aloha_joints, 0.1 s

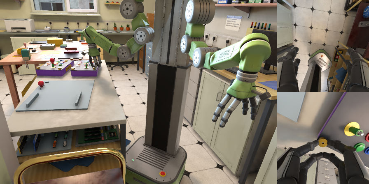R joints 86 -32 66 81 97 165 127, 70 -513 75, -13 5 -99, -38 -93 1, 18, tips 18 -17 145, 18 18 146, -18 5 141, -18 -5 141. L joints 38 -11 78 49 113 156 -144, 417 462 138, 0 0 -100, 79 -62 0, 126, tips 18 74 147, 18 -74 147, -18 -74 147, -18 74 147. Torso joints 751. Base. Camera 1109 442 494, -80 -45 -41, -50 86 3
[0.668, -0.189, 1.358, 0.853, 1.969, 2.727, -2.505, 1.00, 0.018, 0.074, 0.147, 0.018, -0.074, 0.147, -0.018, -0.074, 0.147, -0.018, 0.074, 0.147, 1.503, -0.554, 1.159, 1.405, 1.686, 2.875, 2.221, 0.14, 0.018, -0.017, 0.145, 0.018, 0.018, 0.146, -0.018, 0.005, 0.141, -0.018, -0.005, 0.141, 0.751, 0.000, 0.000, 0.000]

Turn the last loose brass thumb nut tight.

[0.668, -0.189, 1.357, 0.853, 1.970, 2.727, -2.505, 1.00, 0.018, 0.074, 0.147, 0.018, -0.074, 0.147, -0.018, -0.074, 0.147, -0.018, 0.074, 0.147, 1.507, -0.578, 1.216, 1.352, 1.690, 2.882, 2.382, 0.15, 0.018, -0.017, 0.145, 0.018, 0.019, 0.146, -0.018, 0.006, 0.141, -0.018, -0.006, 0.141, 0.751, 0.000, 0.000, 0.000]
